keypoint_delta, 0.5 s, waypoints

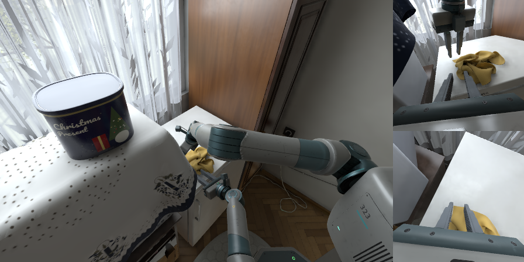R -66 841 725, -33 93 18, 48 0 88, 34. L 35 856 609, -57 35 74, 79 1 61, 33. Camera 1731, 2 67 74, 100 -2 0

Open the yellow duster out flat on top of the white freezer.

R502529498509501512489501479 L500515506485498489519499516
